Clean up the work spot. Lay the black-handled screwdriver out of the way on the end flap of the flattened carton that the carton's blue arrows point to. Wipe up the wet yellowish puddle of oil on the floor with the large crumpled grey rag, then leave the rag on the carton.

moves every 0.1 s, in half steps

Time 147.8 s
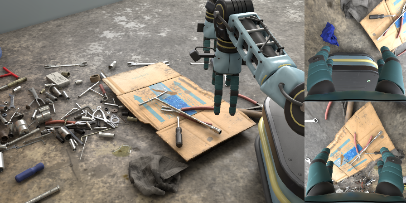C536 R552639500500600500489500401112t519434631i519566631m481566631r481434631e623566522 L548627424500600500511500599112t519566631i519434631m481434631r481566631e572587354

R500498500t500501500i500499500m500499500r500501500
R499498496502504500500t500503501i500496502m500496502r500504502 L499500490
R495496491504508502500t500509503i500486504m500486504r500514504 L497498475
R490494481505516505500t500504500i500496500m500496500r500504500 L492498449
R483490472509526509500 L487498422
R476488463511534509500t500500498i500502497m500502497r500498497 L481500395
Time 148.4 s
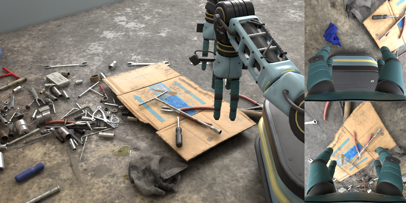C536 R551639498498600503481502402102t519440632i519559633m481559633r481441633e623568521 L547626418500600500511500599112t519566631i519434631m481434631r481566631e573588348

R473486458513540512500t500502499i500499498m500499498r500501498 L479500378e511496393
R471486454515542512500t500504499r500503499 L478500368
R471486454514544514500t500505500i500495500m500495500r500505500 L476500364
R472486452514544514500t500505500i500495500m500495500r500505500 L476500364
R472486452514544514500t500505500i500494500m500494500r500506500 L476500364
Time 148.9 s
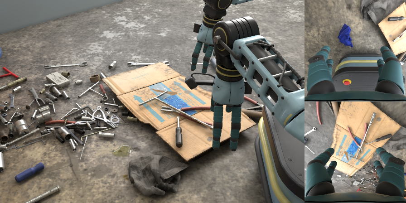C536 R545636489492599514452509413094t519445631i519556631m481556631r481445631e618576514 L542627391500600501511499599112t519566631i519434631m481434631r481566631e577586324

R470484452517544512500t500505500i500495500m500495500 L476500368e529460395
R469484454517544512500t500506500i500494500m500494500r500506500 L477500372e528454403
R470484452515544512500t500505500i500495500m500495500r500505500 L481498393
R470486452514544514500t500506500i500494500m500494500r500506500 L486498420
R469486454514544514500t500505500i500495500m500495500r500505500 L492498451
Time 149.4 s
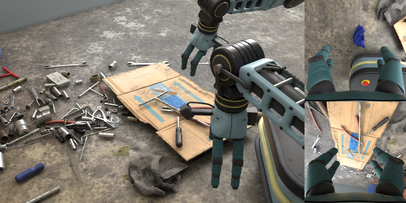C536 R539633480491596527426512434079t519453631i519548631m481548631r481452631e610585503 L538627367500600500511500599112t519566631i519434631m481434631r481566631e583578306

R469486454514544514500t500506500i500494500m500494500r500506500 L495500475
R469486454514544514500t500505500i500495500m500495500r500505500 L499500490
R469486454514544514500t500506500i500494500m500494500r500506500
R470486452514544514500t500505500i500495500m500495500r500505500
R469486454515544512500t500506500i500494500m500494500r500506500
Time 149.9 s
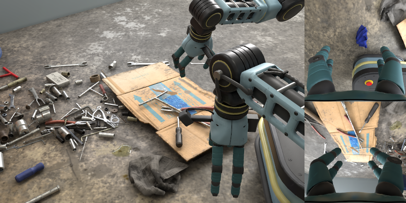C536 R532631471493591540408510462063t519461631i519541631m481541631r481459631e600589489 L537627364500600500511500599112t519566631i519434631m481434631r481566631e584576304

R470486452514544514500t500505500i500490500m500490500r500510500e458512412
R468484452514542514500t500505500i500494500m500494500r500506500e480520371
R471486454514542514500t500505500i500495500m500495500r500505500e489518358
R475488457515540512500t500505500i500495500m500495500r500505500e484504371
R480492463513534510500i500494499m500494499r500506499e479492407
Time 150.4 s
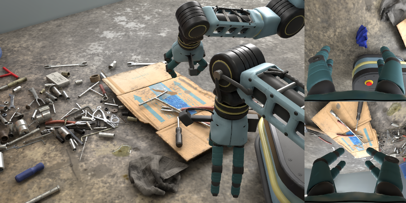C536 R526628461500586550400504493048t519469631i519533631m481533631r481467631e594592466 L537627364500600500511500599112t519566631i519434631m481434631r481566631e583576304

R485492472511526507500t500511498i500482496m500482496r500518496e479488439
R490494483507516505500t500504499i500494499m500494499r500506499e486492464
Rt500499500i500502501m500502501r500498501
hold
hold
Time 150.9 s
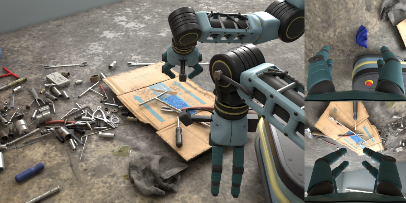C536 R523627458503584555400500506038t519472631i519527631m481526631r481474631e591590457 L537627364500600500511500599112t519566631i519434631m481434631r481566631e583576304

hold
Ri500501500m500501500
hold
R502502500
R502508500e500508500 Le498504498
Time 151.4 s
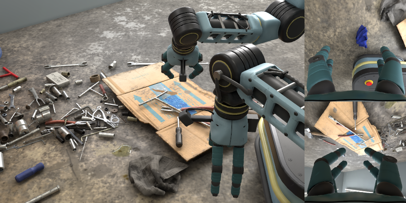C536 R523627458503584555400500505042t519471631i519529631m481529631r481471631e591590457 L537627364500600500511500599112t519566631i519434631m481434631r481566631e583576304

R500514500e500514500 L500496500e496510498
R500522500e498522500 Le494518497
R500526500e498528500 Le492524499
R502532500e500534500 Le492528499
R502538500e500540500 Le490534499
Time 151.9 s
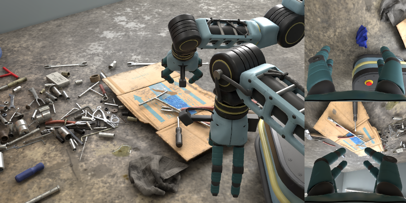C536 R523631457503584555400500505042t519471631i519529631m481529631r481471631e591595457 L537626364500600500511500599112t519566631i519434631m481434631r481566631e582580303

R502544500e500546500 Le488538501
R500548500e500550500 Le486542500
R500550500e498552500 Le486544502
R500552500e500552500 Le484546502
R500556500e500554500 Le483546504
